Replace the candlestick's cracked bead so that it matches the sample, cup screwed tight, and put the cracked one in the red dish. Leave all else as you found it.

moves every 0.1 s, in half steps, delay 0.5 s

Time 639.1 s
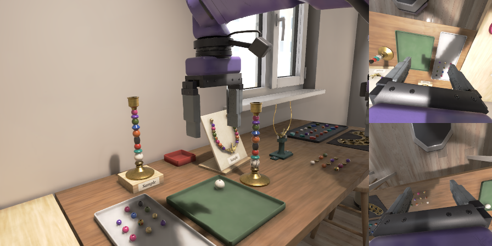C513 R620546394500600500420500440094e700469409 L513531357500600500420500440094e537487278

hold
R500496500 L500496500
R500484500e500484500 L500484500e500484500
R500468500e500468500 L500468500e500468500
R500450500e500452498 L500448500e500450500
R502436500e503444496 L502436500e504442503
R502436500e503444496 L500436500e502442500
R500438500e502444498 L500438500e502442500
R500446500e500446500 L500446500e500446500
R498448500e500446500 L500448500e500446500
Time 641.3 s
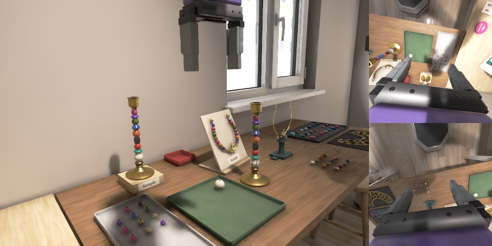C513 R620517394500600500420500440094e700441409 L513502357500600500420500440094e537459278

L496502501 B544502544
L487508506 B552502552
L487508504 B552502551
R496500499 B543502543
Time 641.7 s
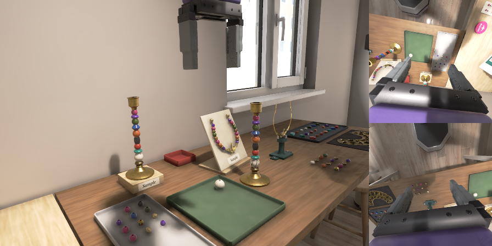C513 R620517394500600500420500440094e700440409 L513502357500600500420500440094e537458278

B528501529
hold
R513496494 L513492496
hold
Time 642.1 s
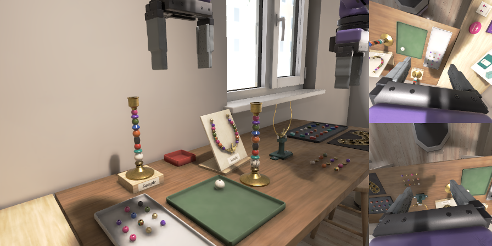C513 R599517403500600500428500430094e680440424 L497502353500600500428500431094e532458277

hold
hold
hold
hold
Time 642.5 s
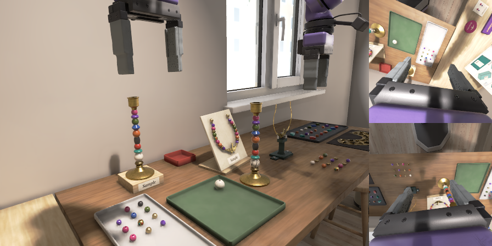C513 R586517406501600500433500426094e661440436 L487502349500600500433500426094e527458275

hold
hold
hold
hold
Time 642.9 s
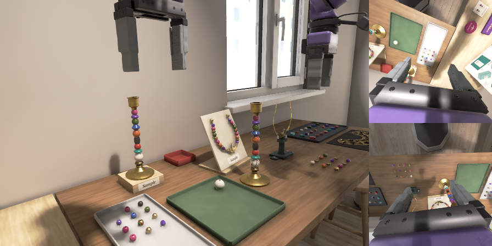C513 R587517406500600500433500426094e662440435 L488502349500600500433500426094e527458276

hold
hold
Re495518520
Re490540543
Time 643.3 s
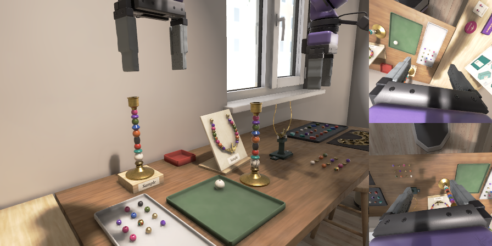C513 R587517405500600500433500426094e662440435 L489502349500600500433500426094e527458276

Re486562563
Re481572566
Re480576562
Re479578556
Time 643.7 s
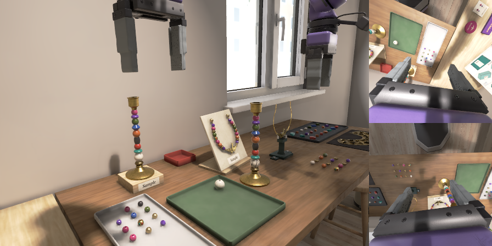C513 R587517405500600500433500426094e662440435 L488502349500600500433500426094e527458276

Re475578549
Re474580545
Re475574537
hold
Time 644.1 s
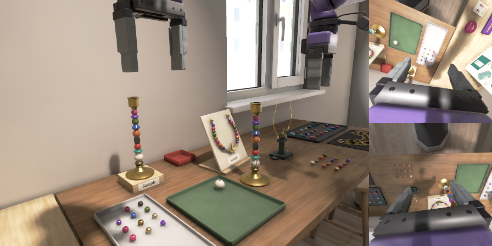C513 R587517405500600500433500426094e660448444 L488502349500600500433500426094e527458276

hold
hold
hold
hold
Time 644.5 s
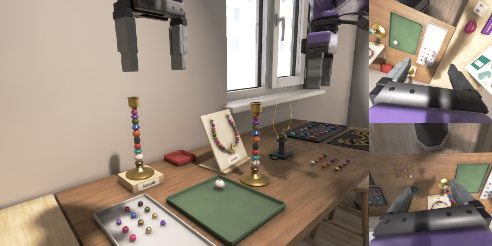C513 R587517405500600500433500426094e657461452 L488502349500600500433500426094e527458276

hold
R494510501504482503466 L516506518500518500466
R486522500509462507500e483526508 L534512537500540500500
R478538499515436512500e474542511 L557518560500566500500
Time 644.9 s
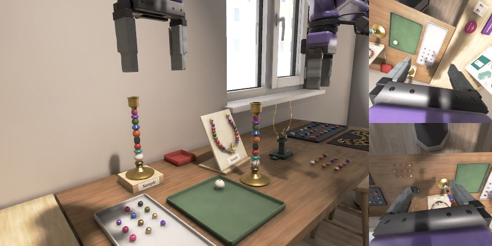C513 R587517405500600500433500426094e655467455 L488502349500600500433500426094e527458276

R472546498520420515500e468554512 L569522576500582500500
R470552500524412513500e466558510 L577526587500590500500
R468552498529408512500e463560507 L579528589500594500500
R468552498531410510500e469560508 L581528587500596498500
R468552498533410508500e467562504 L581528587502596498500
